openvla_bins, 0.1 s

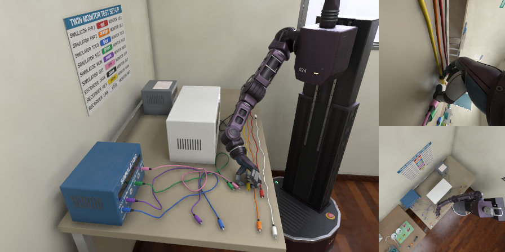R 206 223 934, -26 93 -28, 92 16 -35, 12, tips 14 22 90, 14 57 91, 5 37 62, -8 34 55, -18 33 50. Base. Camera 666, -4 -87 -49

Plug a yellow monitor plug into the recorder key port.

128 128 128 128 128 128 39 128 128 128 128 128 128 128 128 128 128 128 128 128 128 128 128 128 128
